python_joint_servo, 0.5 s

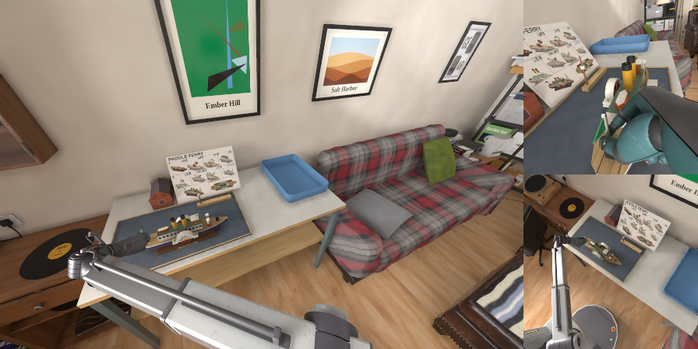R joints -53 84 281 -57 -90 157, 672 505 112, 72 5 -69, 9 -100 2, 0, tips 16 45 122, 16 62 122, 7 36 76, -8 28 64, -18 31 56. Torso joints 635. Base. Camera 37 145 811, 77 -26 -58, -32 -95 0
arm.servo_j([-0.920, 1.469, 0.281, -0.995, -1.579, 2.731])
arm.gripper.move(0.000)
arm.move_thumb(0.016, 0.045, 0.122)
arm.move_index(0.016, 0.062, 0.122)
arm.move_middle(0.007, 0.036, 0.076)
arm.move_ring(-0.008, 0.028, 0.064)
arm.move_little(-0.018, 0.031, 0.056)
torso.move(0.635)
base.move(0.000, 0.000, 0.000)

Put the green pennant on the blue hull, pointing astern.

arm.servo_j([-0.920, 1.459, 0.281, -0.995, -1.574, 2.739])
arm.move_thumb(0.016, 0.054, 0.118)
arm.move_index(0.017, 0.054, 0.120)
arm.move_middle(0.007, 0.036, 0.075)
arm.move_ring(-0.008, 0.028, 0.063)
arm.move_little(-0.016, 0.031, 0.057)
